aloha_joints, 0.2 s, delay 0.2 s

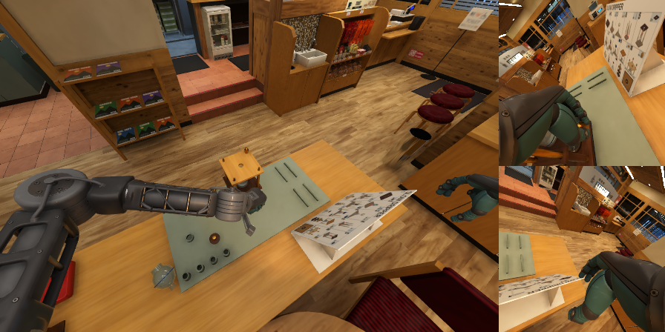R joints 79 84 -66 107 74 -70 31, 536 -458 411, -1 0 -100, 99 -11 -1, 62, tips 15 8 125, 23 85 126, 6 85 126, -10 41 66. L joints 85 40 -105 115 43 -55 58, 501 54 209, 5 8 -100, -84 54 0, 8, tips 15 -33 124, 23 -52 125, 6 -59 126, -10 -43 56. Torso joints 497. Head 13 52. Camera 234 16 815, 61 13 -78, 22 -98 0
[1.483, 0.692, -1.831, 2.007, 0.755, -0.968, 1.011, 0.08, 0.015, -0.033, 0.124, 0.023, -0.052, 0.125, 0.006, -0.059, 0.126, -0.010, -0.043, 0.056, 1.377, 1.463, -1.160, 1.866, 1.298, -1.226, 0.533, 0.65, 0.015, 0.008, 0.125, 0.023, 0.085, 0.126, 0.006, 0.085, 0.126, -0.010, 0.041, 0.066, 0.497, 0.219, 0.901]

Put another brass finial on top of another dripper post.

[1.653, 0.692, -1.748, 1.925, 1.061, -0.990, 0.797, 0.00, 0.014, -0.039, 0.122, 0.023, -0.051, 0.124, 0.006, -0.053, 0.123, -0.010, -0.042, 0.056, 1.380, 1.460, -1.152, 1.863, 1.301, -1.237, 0.530, 0.64, 0.015, 0.009, 0.125, 0.023, 0.085, 0.126, 0.006, 0.085, 0.126, -0.010, 0.041, 0.066, 0.493, 0.216, 0.903]
